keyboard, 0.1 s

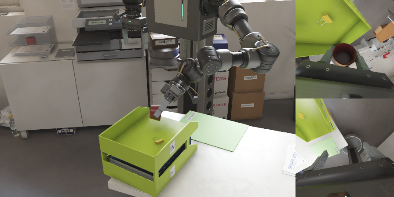R -74 419 1335, 0 100 0, -74 0 67, 110. L 9 590 998, -64 65 -40, 1 -52 -85, 61. Camera 845, -2 46 89, 100 4 0

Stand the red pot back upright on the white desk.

L> d13 r2 s1 k3 e2 l3 x10
